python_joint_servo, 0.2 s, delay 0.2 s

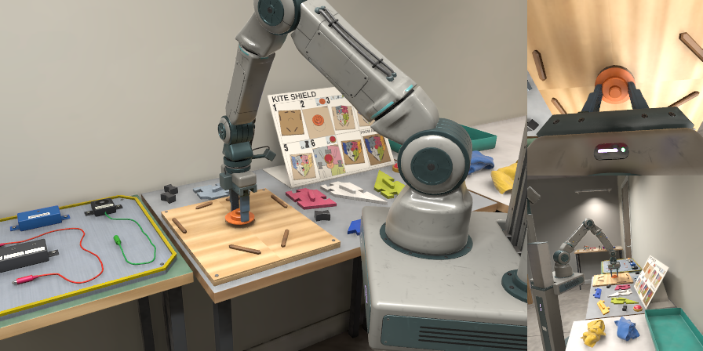R joints 16 43 -19 111 25 30 90, 466 -249 41, 0 -1 -100, -61 80 0, 46. Torso joints 597. Base. Camera 238 807 569, 14 -92 -37, -99 -15 -1
arm.servo_j([0.284, 0.755, -0.332, 1.932, 0.440, 0.524, 1.574])
arm.gripper.move(0.046)
torso.move(0.597)
base.move(0.000, 0.000, 0.000)

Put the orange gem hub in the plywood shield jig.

arm.servo_j([0.289, 0.763, -0.325, 1.932, 0.446, 0.515, 1.569])
arm.gripper.move(0.036)
